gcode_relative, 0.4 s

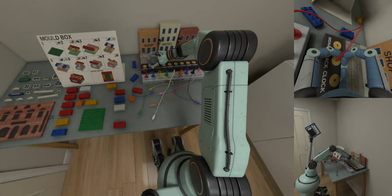R 631 117 55, 29 79 -54, 95 -28 10, 6, tips 0 -14 133, 8 5 130, -6 7 131. Base. Camera 50 203 552, 49 -6 -87, -12 -99 0

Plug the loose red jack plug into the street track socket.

G91 G1 X-1.9 Y-8.5 Z-2.6 A-8.8 B3.1 C-0.2 S0.0
M100 (thumb) 0.0 -0.5 1.1
M100 (index) -0.5 3.3 2.9
M100 (middle) 3.3 5.1 0.5
